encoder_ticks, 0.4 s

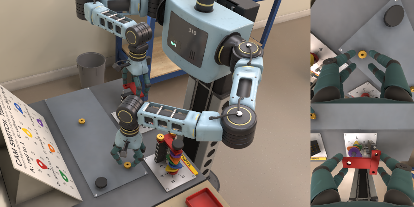R joints 90 27 -86 127 -88 94 15, 309 -31 169, 1 0 -100, -9 -100 0, 81, tips 19 -51 131, 19 47 131, -19 45 131, -19 -44 131. L joints 79 43 -93 103 -101 82 14, 461 157 54, 0 0 -100, 69 -72 0, 28, tips 19 22 131, 19 -22 132, -19 -23 132, -19 22 131. Torso joints 730. Camera 853 699 887, -50 -56 -65, -79 60 9
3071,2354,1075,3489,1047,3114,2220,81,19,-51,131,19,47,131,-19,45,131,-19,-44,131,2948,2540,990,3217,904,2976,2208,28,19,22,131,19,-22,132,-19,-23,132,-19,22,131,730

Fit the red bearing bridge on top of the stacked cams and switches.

3071,2359,1076,3492,1048,3114,2218,67,19,-43,131,20,39,131,-18,38,131,-18,-42,132,2949,2537,990,3216,904,2977,2210,28,19,22,131,19,-23,131,-19,-23,132,-19,22,131,730
